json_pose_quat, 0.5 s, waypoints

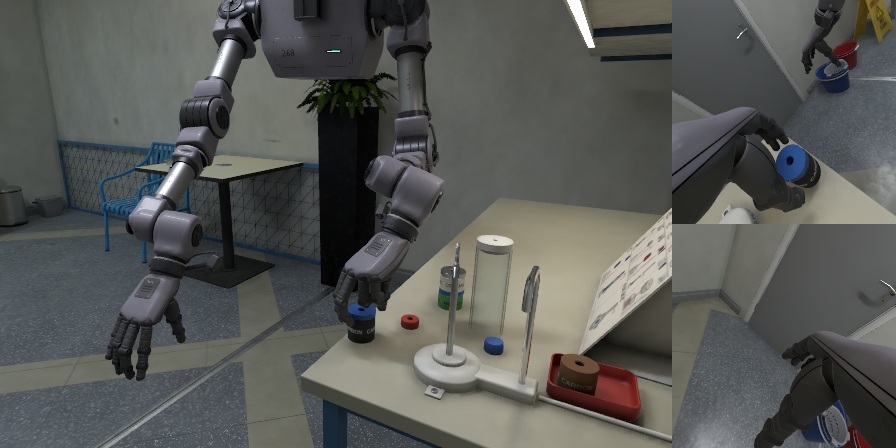R 618 -82 786, 0 0 -100, 100 0 0, 96, tips 15 -12 123, 26 105 124, 5 106 125, -16 106 122, -40 102 103. L 502 262 875, 0 0 -100, -82 57 0, 63, tips 15 -8 124, 24 -86 125, 5 -86 125, -11 -40 66, -27 -37 59. Base. Camera 1162 443 1226, -91 -32 -28, -33 94 0
{"right": {"position": [0.618, -0.082, 0.786], "rotation": [0.000, 0.707, 0.707, 0.000], "gripper": 0.096, "thumb": [0.015, -0.012, 0.123], "index": [0.026, 0.105, 0.124], "middle": [0.005, 0.106, 0.125], "ring": [-0.016, 0.106, 0.122], "little": [-0.040, 0.102, 0.103]}, "left": {"position": [0.502, 0.262, 0.875], "rotation": [0.001, -0.464, 0.886, 0.000], "gripper": 0.063, "thumb": [0.015, -0.008, 0.124], "index": [0.024, -0.086, 0.125], "middle": [0.005, -0.086, 0.125], "ring": [-0.011, -0.040, 0.066], "little": [-0.027, -0.037, 0.059]}, "base": [0.000, 0.000, 0.000]}

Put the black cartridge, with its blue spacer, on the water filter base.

{"left": {"position": [0.499, 0.260, 0.864], "rotation": [-0.112, -0.650, 0.745, -0.099], "thumb": [0.015, -0.009, 0.124], "index": [0.024, -0.087, 0.125], "middle": [0.005, -0.085, 0.125], "little": [-0.028, -0.037, 0.059]}}
